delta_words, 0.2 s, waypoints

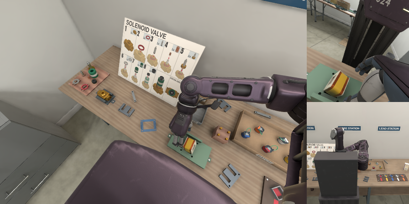R 118 450 104, 26 95 -19, -60 0 -80, 58, tips 13 4 105, 20 74 106, 5 75 105, -8 34 56, -18 33 50. Base. Camera 1235, 0 87 50, 100 0 0

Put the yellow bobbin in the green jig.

R right 13 down 2 near 14 tipnear 1 ccw 4 tipright 1 close 1t500500500i500500500m500499500r500500500l500500500 B500500500
